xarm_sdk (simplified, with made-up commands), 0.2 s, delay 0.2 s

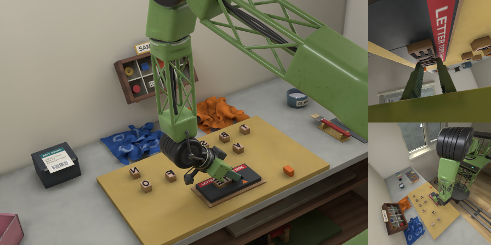R 704 25 52, -2 -71 -70, 100 -4 2, 30. Base. Camera -193 701 934, 74 -43 -52, -54 -84 -7
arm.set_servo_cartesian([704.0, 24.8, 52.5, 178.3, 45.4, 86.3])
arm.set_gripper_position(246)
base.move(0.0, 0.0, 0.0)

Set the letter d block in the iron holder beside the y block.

arm.set_servo_cartesian([705.7, 26.7, 49.5, 179.8, 45.3, 87.5])
arm.set_gripper_position(202)
base.move(0.0, 0.2, 0.0)
